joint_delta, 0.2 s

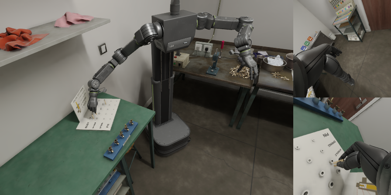R joints -45 30 56 72 79 -41 -56, 100 -691 74, -7 -16 -98, 93 -37 0, 0, tips 12 31 105, 13 47 106, 6 36 57, -9 34 50, -18 34 46. L joints 80 60 -87 118 50 -69 64, 523 220 316, 0 0 -100, -100 0 0, 81, tips 13 10 103, 18 -89 104, 3 -90 105, -11 -90 102, -24 -88 86. Torso joints 928. Base. Camera 1047 -675 880, -71 30 -64, 44 90 -6

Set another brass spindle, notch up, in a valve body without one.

R509522465608334497753500t501507498i501494498m500500500r500500500l500500500 L500499500499500500500500 B500500500
